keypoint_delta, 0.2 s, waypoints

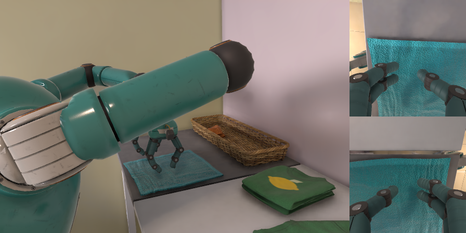R -48 340 752, -1 100 -1, -93 -1 -36, 30, tips 0 -24 146, 12 23 147, -12 23 147. L -113 339 892, 0 100 0, 94 0 35, 30, tips 0 24 145, 12 -22 146, -12 -23 146. Base. Camera 1181, -1 24 97, 100 6 0

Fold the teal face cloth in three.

R500512501t500500500i500500500m500500500 L501511500504500502496500499t500500500i500500500m500500500
